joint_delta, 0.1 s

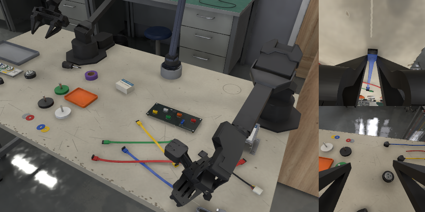R joints -12 -61 151 19 40 148, 287 -476 202, 79 4 -61, 14 -98 11, 66. L joints 7 41 74 32 71 -106, 549 309 15, -10 -49 -86, 98 -19 -1, 13. Camera 948 469 659, -68 -38 -63, -49 87 1

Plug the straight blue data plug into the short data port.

L500498502500500508490
